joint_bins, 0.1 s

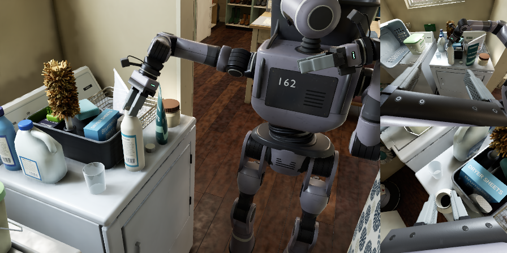R joints 138 79 -122 108 -106 82 55, 469 -484 233, 49 -28 -82, -48 -88 1, 32. L joints 73 -5 -6 109 69 -107 166, 396 12 443, 24 -91 -33, -95 -15 -28, 94. Torso joints 426. Camera 1235 62 738, -78 -34 -52, -41 91 1

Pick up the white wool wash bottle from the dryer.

130 127 130 126 131 130 125 67 125 131 126 129 130 132 129 255 127
